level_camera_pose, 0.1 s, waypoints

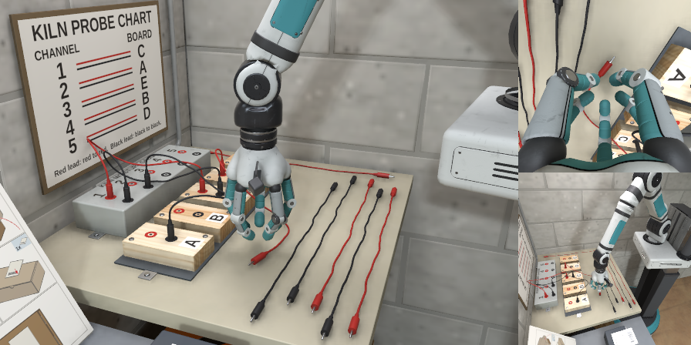R -1 408 758, 0 100 0, -56 0 83, 34, tips 0 -25 146, 24 -8 146, 14 20 146, -14 20 146, -24 -8 146. Base. Camera 468, 0 38 93, 100 0 0
R500602439500600500444500583034t500500500i500500500m500500500r500500500l500500500 B500500500

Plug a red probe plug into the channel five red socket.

R500606437500600500443500582034t500502499i499500500m500500499
